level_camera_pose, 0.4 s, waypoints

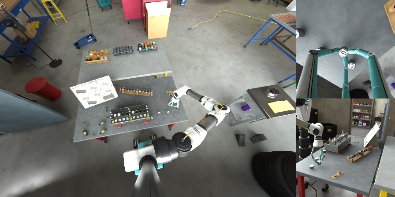R 286 1100 477, 0 100 0, 93 0 37, 26, tips 0 -27 199, 12 9 199, -13 8 199. Base. Camera 1144, 0 89 46, 100 1 0
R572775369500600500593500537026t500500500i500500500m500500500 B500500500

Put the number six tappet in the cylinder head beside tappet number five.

R552757365500600500581500559011t500517495i480486490m520488491
